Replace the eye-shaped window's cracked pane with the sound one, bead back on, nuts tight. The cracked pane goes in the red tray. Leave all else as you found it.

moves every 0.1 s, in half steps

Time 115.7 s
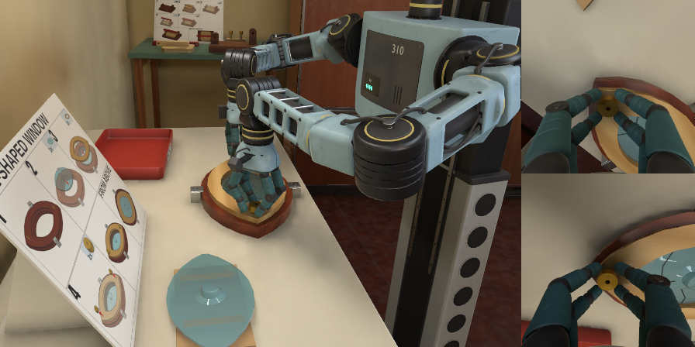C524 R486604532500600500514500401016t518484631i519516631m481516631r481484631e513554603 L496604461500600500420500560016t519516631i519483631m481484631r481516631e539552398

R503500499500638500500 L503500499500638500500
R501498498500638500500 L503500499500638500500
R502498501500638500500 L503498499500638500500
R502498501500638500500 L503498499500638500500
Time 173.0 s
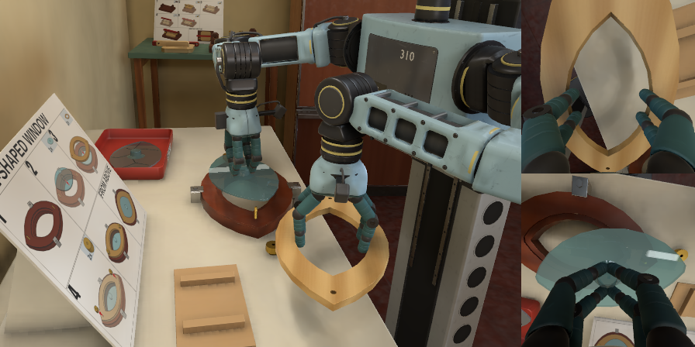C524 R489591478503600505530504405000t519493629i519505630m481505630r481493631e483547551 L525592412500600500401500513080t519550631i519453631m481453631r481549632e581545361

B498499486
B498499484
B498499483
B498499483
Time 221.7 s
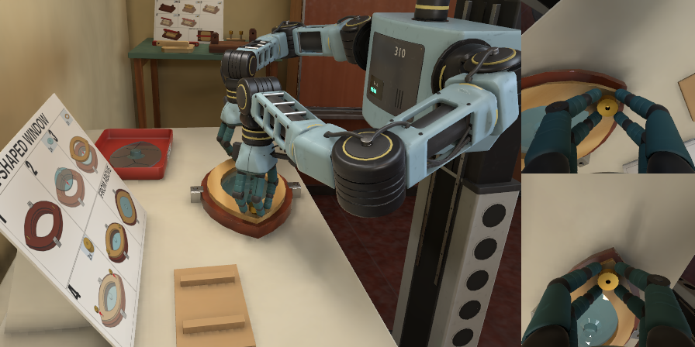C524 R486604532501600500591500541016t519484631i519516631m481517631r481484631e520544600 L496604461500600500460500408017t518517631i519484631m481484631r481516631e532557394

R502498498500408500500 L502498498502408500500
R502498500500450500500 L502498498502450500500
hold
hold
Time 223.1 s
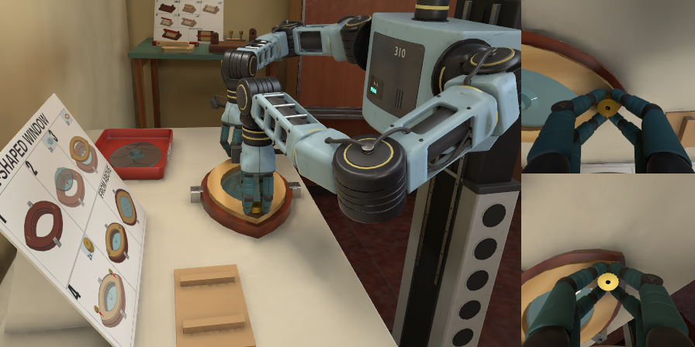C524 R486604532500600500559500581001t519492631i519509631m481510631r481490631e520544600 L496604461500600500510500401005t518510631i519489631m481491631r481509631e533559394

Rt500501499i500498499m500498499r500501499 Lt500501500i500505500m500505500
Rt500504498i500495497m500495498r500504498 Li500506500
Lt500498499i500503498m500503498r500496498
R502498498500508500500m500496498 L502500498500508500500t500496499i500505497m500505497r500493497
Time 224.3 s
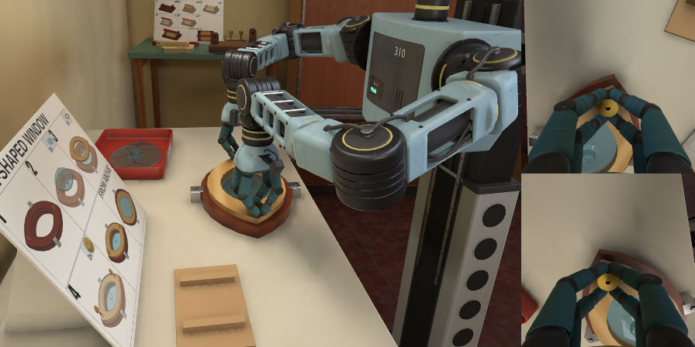C524 R486605532500600500592500461000t519493630i519507630m481508630r481492630e520545600 L496605461500600500405500467001t519509631i519491631m481493631r481507632e532554393

R502498498500640500500e498496500 L503500497500638500500
R502498498500640500500 L503500497500638500500
R500498498500640500500 L501500496500638500500
R502498498500640500500 L501500496500640502500
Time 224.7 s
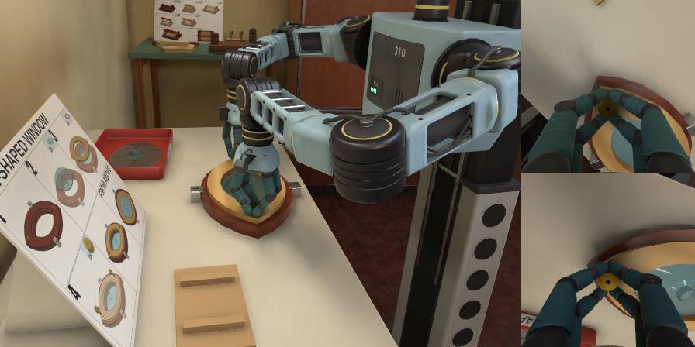C524 R486605532500600500533500406000t519493630i519507630m481508630r481492630e520545600 L496605461500600500412500547001t519509631i519491631m481494631r481507632e531551393

R502498498500640500500 L500498498500640502500
R502498498500640500500 L500498498500640502500
R502498498500640500500 L500500498500638500500
R502498500500640500500 L500500498500638500500
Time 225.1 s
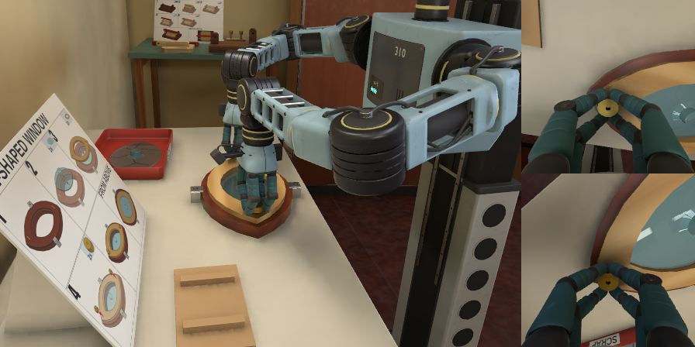C524 R486605532500600500453500412000t519493630i519507630m481508630r481492630e520546600 L496605461500600500475500597001t519509631i519491631m481494631r481507632e531549393

R502498500500638500500 L500498498500638500500
R502498500500638500500e500500500 L500498498500640500500
R502498499500640500500 L500498498500640500500
R502498499500640500500 L500498498502640500500
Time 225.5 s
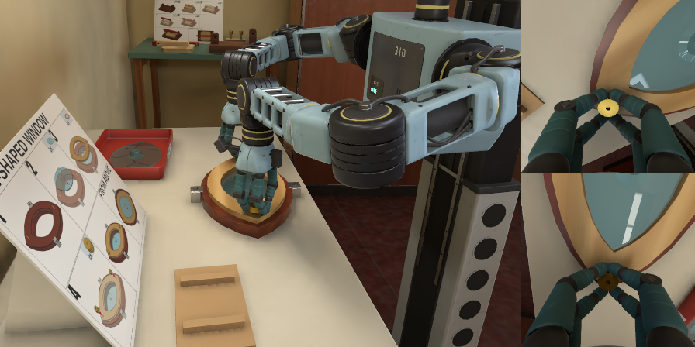C524 R486605532500600500403500475000t519493630i519507630m481508630r481492630e520546600 L496605461500600500554500584001t519509631i519491631m481494631r481507632e530546393

R502498499500640502500 L500498498502638500500
R502498500500640502500 L500498498502638500500
R502498500500640500500e500500500 L500498498500638502500
R502498498500640500500 L502498498500640502500
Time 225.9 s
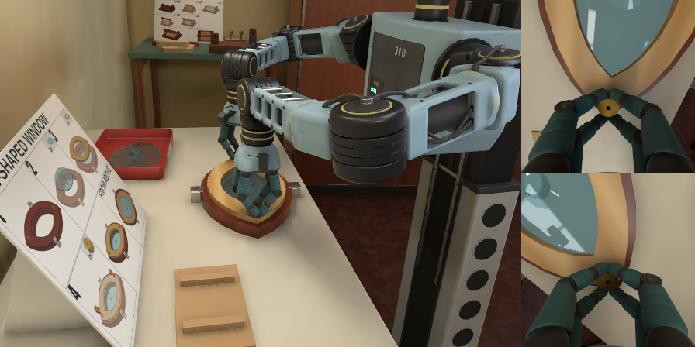C524 R486605532500600500416500554000t519493630i519507630m481508630r481492630e521547600 L496605461500600500598500518001t519509631i519492631m481494631r481507632e530545392

R502498498500640500500 L502498498500640500500
R502498498500640500500 L502498498500640500500
R502498498500640500500 L502498498500638500500
R502496498502632500500 L502498498500630500500
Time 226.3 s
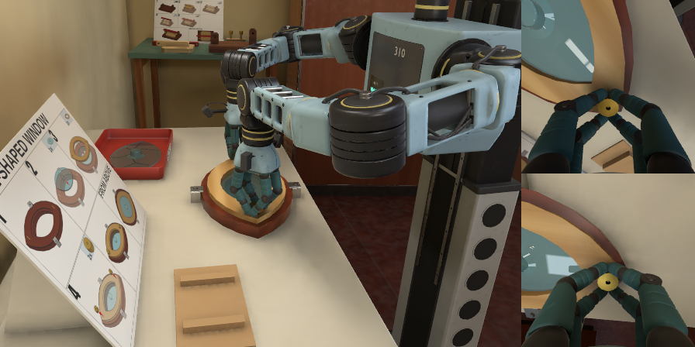C524 R486605532500600499483501599000t519493630i519507630m481508630r481492630e521548600 L496605461500600500580500440001t519509631i519491631m481494631r481507632e530543392

R502498498502594500500 L502498498500592500500
L502498498500550500500
hold
hold
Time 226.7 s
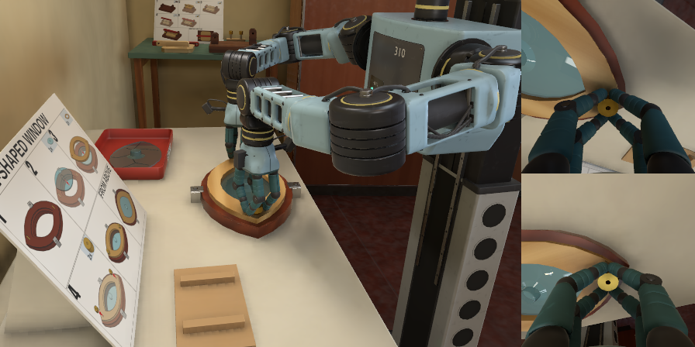C524 R486605532500600500514500599000t519493630i519507630m481508630r481492630e521548600 L496605461500600500558500418001t519509631i519491631m481494631r481507632e530542392

hold
hold
R502496498500496500500t499501499i500498499m500498499r500501499 L502498498500496500500t500499499i500505498m500503498r500495498
R502496498500486500500t499497500i500502500m500502500r500498500e496492499 L502498498500486500500t500502500i500500499m500498499r500501499
R502498498500448500500t500492501i500507501m500506501r500494501 L502498498500448500500t500506500i500495499m500492500r500507499
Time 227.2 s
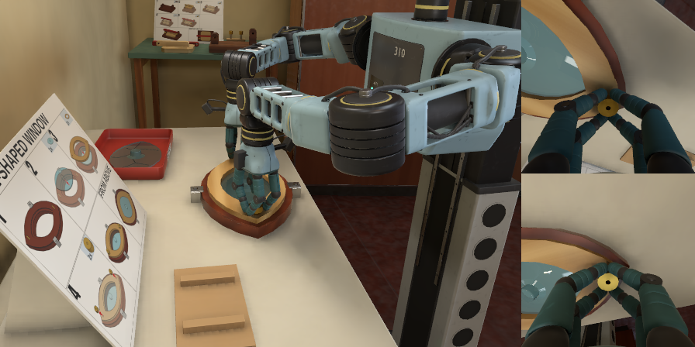C524 R486605532500600500509500600000t519492630i519508630m481509630r481491630e521548600 L496605461500600500562500421003t519510631i519491631m481492631r481507631e530542392

R502498498500406502500t500491501i500509501m500508501r500493501 L502498498500406500500t500507501i500493500m500491501r500509500e500500500
R502498500500376500500t500492501i500508501m500508501r500493501 L502498498500376500500t500506501i500492500m500491501r500510500
R502498500500366500500t500496500m500505500 L502500499500366500500m500495500r500506500
R502498500500362500500t500499500i500502500m500501500r500498500 L502500499500362500500t500501500i500498500m500498500r500502500
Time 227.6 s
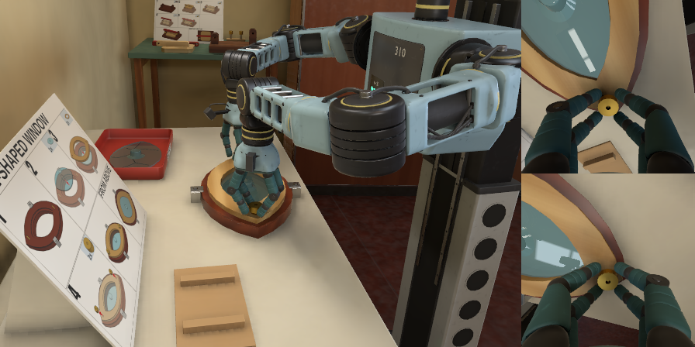C524 R486605532500600500451500587016t519483631i519516631m481516631r481484631e520547600 L496604461500600500595500470016t519516631i519484631m481484631r481516631e530543392

R502498499500362500500 L502500499500362500500
R502500499500360500500 L502500499500362500500
R502500499500360500500 L502498499500362502500
R502500500500360500500 L502498499500360502500
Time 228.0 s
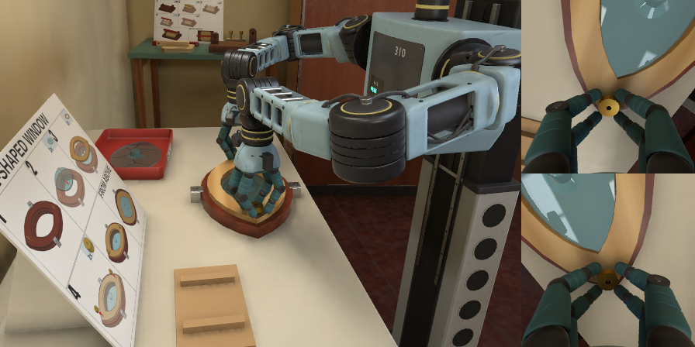C524 R486605532500600500401500513017t519484631i519516631m481516631r481484631e520547600 L496604461500600500582500558016t519516631i519483631m481484631r481516631e530545392

R502498500500362500500 L502500499500360500500
R502498498500362500500e496492499 L502500498502362500500
R502498498500360500500 L502500498500362500500
R502498498500360500500 L502498498500362500500
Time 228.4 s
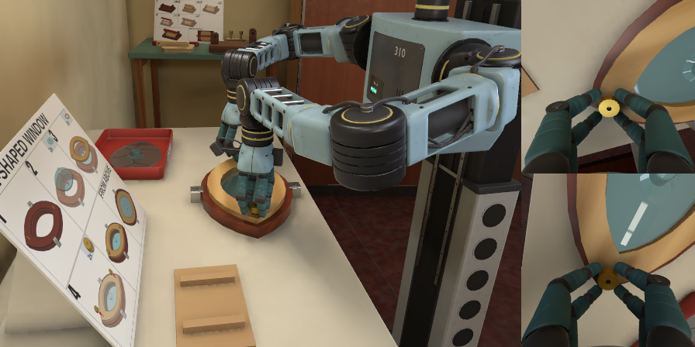C524 R486605532500600500423500436017t519484631i519517631m481516631r481484631e520546600 L496605461500600500513500599016t519516631i519484631m481484631r481516631e531547392

R502498498500360500500 L502498500500362500500
R502498498500362500500 L502498500500362500500
R502498498500362500500 L502500500500362500500
R502498498500362500500 L502500498500362500500
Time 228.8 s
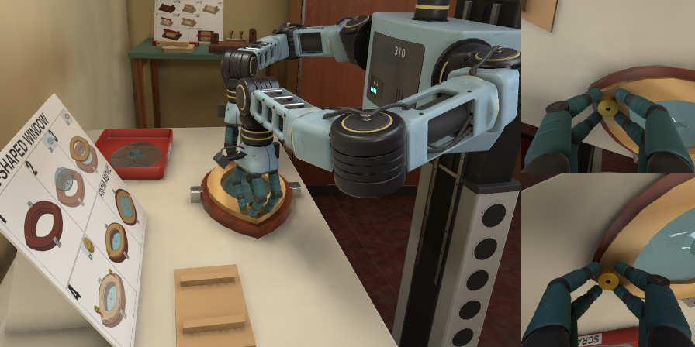C524 R486604532500600500495500400017t519484631i519517631m481516631r481484631e521546600 L496604461500600500436500577016t519516631i519484631m481484631r481516631e531549392

R502500498500360500500 L502500498500362500500
R502500498500360500500 L502500498500360500500e502508500
R502498498500360500500 L502500498500360500500
R502498498500362502500 L502498498500362500500
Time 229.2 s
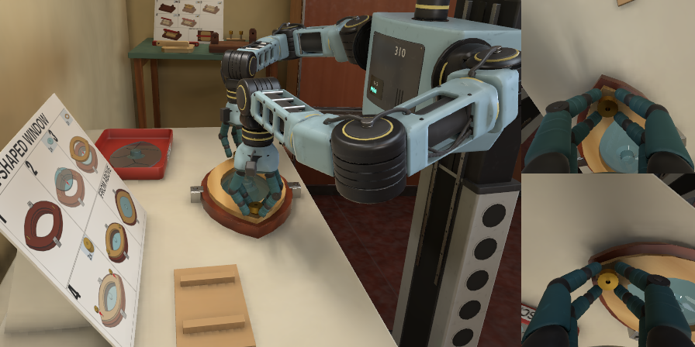C524 R486605532501600500570499429017t519484631i519517631m481516631r481484631e520546600 L496605461500600500400500505016t519516631i519484631m481484631r481516631e531551393

R502498500500362502500e498492500 L502498498500362500500
R502500500500360502500 L502500500500362500500
R502498498502360500500 L502500500500362500500
R502498498502360500500 L502500500500362500500
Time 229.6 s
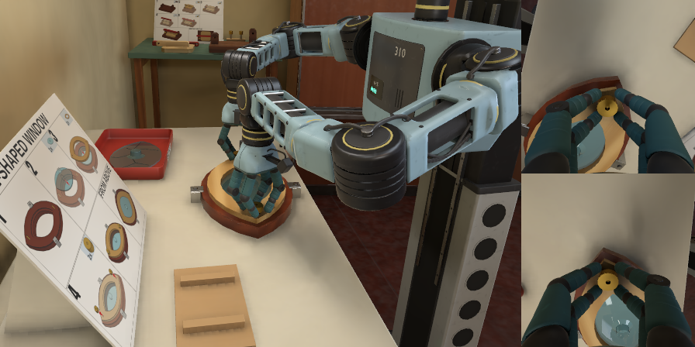C524 R486605532500600500600500503017t519484631i519517631m481516631r481484631e520545600 L496605461499600500428500431016t519516631i519484631m481484631r481516631e532554393

R502498498500362500500 L502498498500362500500
R502498498500362500500 L502498498500360498500
R502498498500368500500 L502500498500368500500
R502498498500406502500 L502500498500406500500
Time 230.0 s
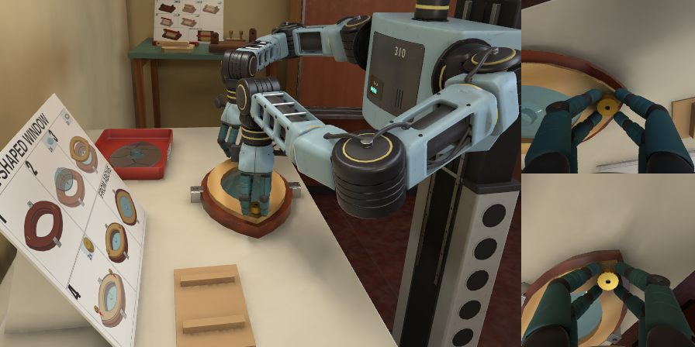C524 R486604532501600500574500568017t519484631i519517631m481516631r481484631e520545600 L496604461500600500491500400016t519516631i519484631m481484631r481516631e532557394

hold
hold
R502500500500496500500
hold
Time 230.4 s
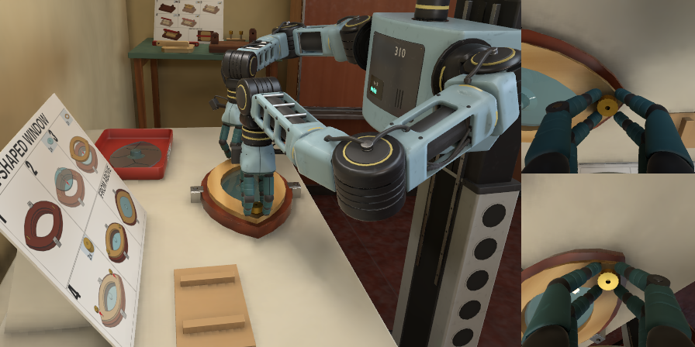C524 R486605532500600500557500582017t519484631i519517631m481516631r481484631e520545600 L496605461500600500512500401016t519516631i519484631m481484631r481516631e533558394

hold
R502498498
Rt500505500i500495500m500495500r500505500 Lt500495500i500505500m500505500r500495500
hold
Rt500505500i500495500m500495500 Lt500495500i500505500m500505500r500495500
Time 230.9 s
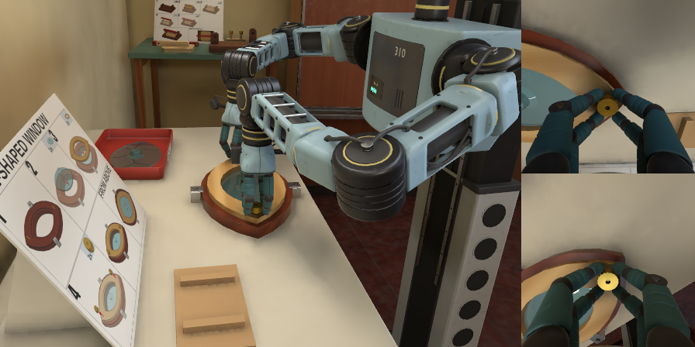C524 R486605532500600500557500582011t519487631i519514631m481513631r481486631e520545600 L496605461500600500512500401010t519513631i519486631m481486631r481513631e533558394

Rt500505500i500495500m500495500r500505500 Lt500494500i500505500m500505500r500495500
Rt500505500i500495500m500495500r500505500 Lt500495500i500505500m500505500r500495500
Rt500505500i500495500m500495500r500505500 Lt500494500i500500499m500505500r500495500
Rt500505500i500494500m500494500r500505500 Li500499500m500506500r500495500
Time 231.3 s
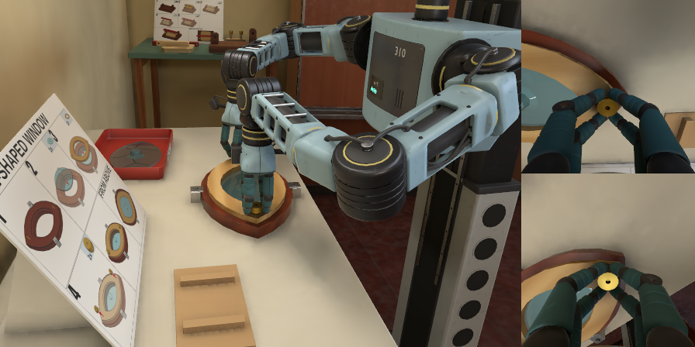C524 R486604532500600500557500582001t519492632i519509632m481509632r481491632e520545600 L496604461500600500512500401002t519507632i519489631m481491632r481508631e533558394

Rt500502499i500497499m500497499r500502499 Lt500495498i500508497m500507497r500494497
Rt500508496i500487494m500487494r500512494 Lt499489494i500519492m500517491r500484492
Rt500515493i500478488m500478488r500522489 Lt499487493i500522490m500520489r500481490
Rt500518491i500473484m500473484r500527485 Lr500483491
hold
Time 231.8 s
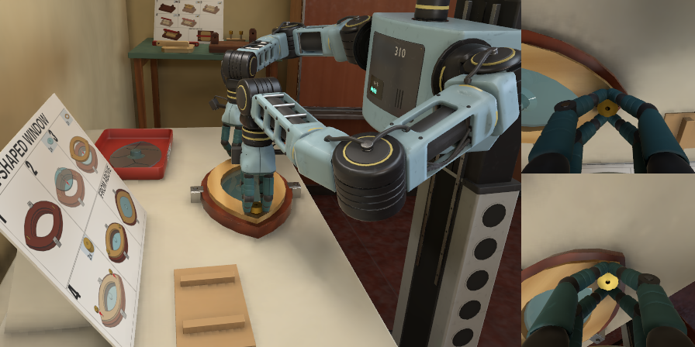C524 R486605532500600500557500582000t520495630i519506631m481506631r481494631e520545600 L496605461500600500512500401000t519505630i519493630m481494631r481505630e533558394

R502498498500526500500 L502498498500524500500
R500498498500570500500t499513493i500478487m500478487r500521488e498498500 L502498498500568500500
R500498498500610500500t499509496i500483491m500482490r500517491 L502498498500608500500
R500498498500630500500t499509495i500481489m500480488r500519489 L502498498500630500500t499488494i500519490r500482490
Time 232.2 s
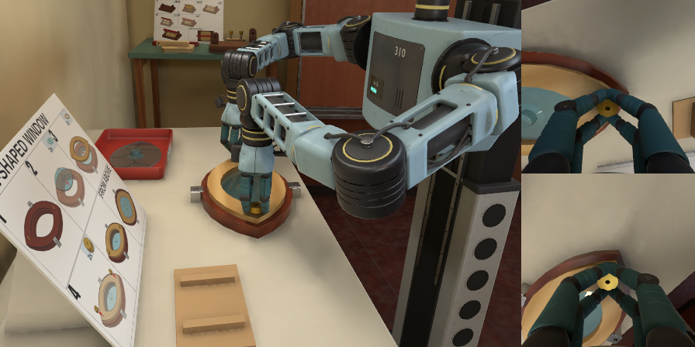C524 R486605532500600500580500560000t520499629i519505631m481506631r481495631e520545600 L496605461500600500480500402000t519505630i519493630m481494631r481505630e532557394

R500498498500638500500t499511494i500478487m500477487r500522487 L502498498500638500500t499487493i500521489m500521488r500480489
R500498498502640500500t499512493i500476485m500475485r500524486 L502498498500640500500t499485492i500523487m500524486r500478487
R502498500502642500500e497498497 L502498498500640500500i500525486m500525485r500477486
R502498500502642500500 L502498498500638500500i500524486
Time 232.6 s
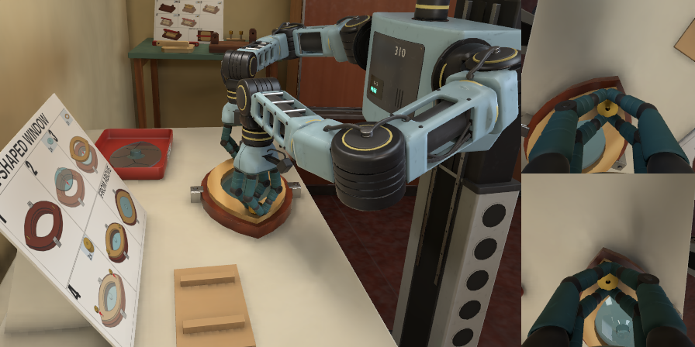C524 R486605532500600500598500482000t520499629i519506631m481506631r481495630e520545600 L496605461500600500415500447000t519504630i519493630m481494631r481505630e532554393

R502498500500640500500 L502498498500638500500m500524485
R502498500500640500500 L502498498500640500500
R502498500500640500500i500475484 L502498499500640500500
R502498500500640500500 L503498497500640500500
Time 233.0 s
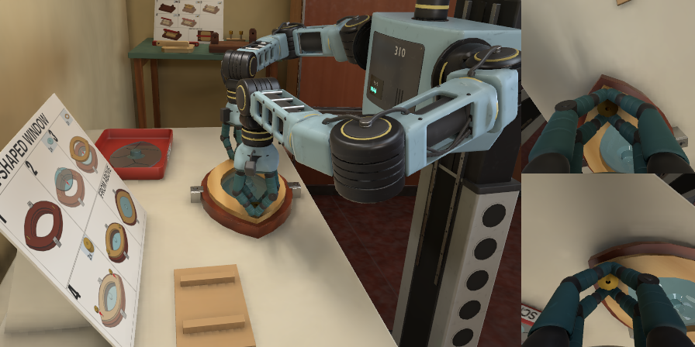C524 R486605532500600500553500415000t520500628i519506631m481506631r481495631e520545600 L496605461500600500404500527000t519504630i519493630m481494631r481505630e531551393

R502498499500640500500 L503498497500640502500
R502498499500640500500 L503498497500640502500
R502498499500640500500e498498500 L501498496500638500500
R502498499500640500500 L501498496500638500500
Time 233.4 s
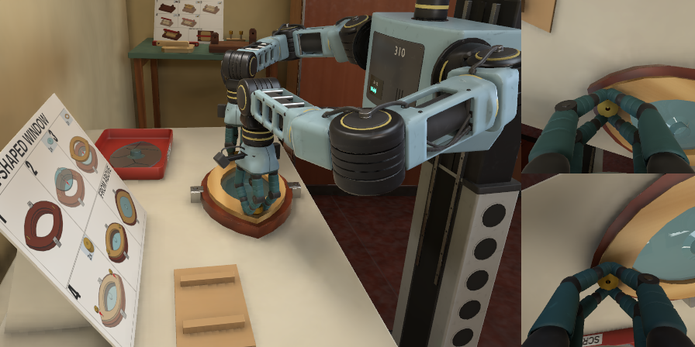C524 R486605532500600500484500401000t520500628i519506631m481506631r481495631e520546600 L496605461500600500446500584000t519504630i519493630m481494631r481505630e531548393

R502498498500642500500 L501498496500638500500
R502498498500642500500 L501498496500640500500
R502498498500640500500 L500498498500640500500
R500498498500640500500 L500498498502640500500
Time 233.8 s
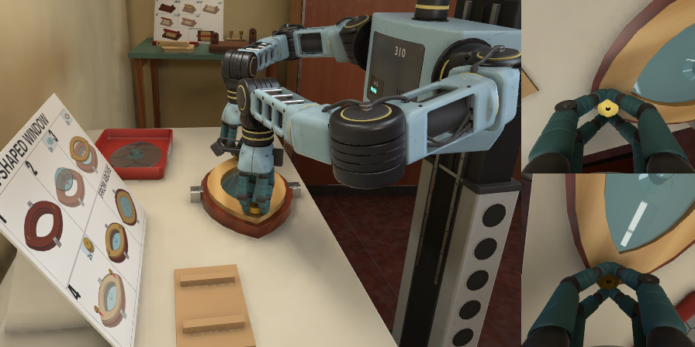C524 R486605532500600500416500446000t520499629i519506631m481504630r481498630e520546600 L496605461500600500524500597000t519504630i519493630m481495631r481505630e530546393

R500498498500640500500 L500498498502640500500
R500498498500642500500 L500496498500640500500
R500498498500642500500r500520487e498498500 L500498498500640500500t499487493i500521488m500520488r500480488
R504498499500642500500 L502498499500640500500t499489494i500519490m500517490r500481490
